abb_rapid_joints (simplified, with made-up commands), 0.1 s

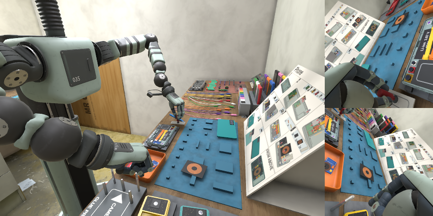R joints 140 53 0 119 -11 -3 -85, 462 -245 94, 14 14 -98, 69 69 20, 0, tips 18 37 68, 14 40 105, 5 36 63, -9 34 56. L joints 110 56 38 124 10 26 -76, 462 171 47, 13 -8 -99, -84 52 -15, 5, tips 12 -30 105, 20 -49 105, 6 -48 105, -9 -36 47. Torso joints 719. Base. Camera 614 -508 381, -29 88 -38, 95 29 -6
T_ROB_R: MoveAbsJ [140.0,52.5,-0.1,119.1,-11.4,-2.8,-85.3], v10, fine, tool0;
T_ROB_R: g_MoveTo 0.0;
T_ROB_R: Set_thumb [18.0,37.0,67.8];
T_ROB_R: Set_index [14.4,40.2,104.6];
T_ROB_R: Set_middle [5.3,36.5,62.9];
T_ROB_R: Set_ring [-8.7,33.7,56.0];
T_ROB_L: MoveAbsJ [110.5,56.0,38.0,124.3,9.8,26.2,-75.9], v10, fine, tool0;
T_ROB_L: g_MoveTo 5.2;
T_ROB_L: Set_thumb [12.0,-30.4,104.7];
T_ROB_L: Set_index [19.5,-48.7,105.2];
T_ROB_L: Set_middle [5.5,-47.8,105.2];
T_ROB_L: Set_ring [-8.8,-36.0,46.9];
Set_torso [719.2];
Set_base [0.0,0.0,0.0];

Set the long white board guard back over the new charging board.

T_ROB_R: Set_thumb [17.9,37.1,67.9];
T_ROB_R: Set_index [14.4,39.4,104.5];
T_ROB_R: Set_middle [5.3,36.2,63.0];
T_ROB_R: Set_ring [-8.7,33.4,56.7];
T_ROB_L: MoveAbsJ [112.8,54.2,39.0,126.6,12.7,27.5,-72.0], v100, fine, tool0;
T_ROB_L: g_MoveTo 0.0;
T_ROB_L: Set_thumb [13.2,-38.7,102.3];
T_ROB_L: Set_index [18.4,-41.6,102.4];
T_ROB_L: Set_middle [5.4,-44.8,104.1];
T_ROB_L: Set_ring [-8.7,-35.8,47.2];
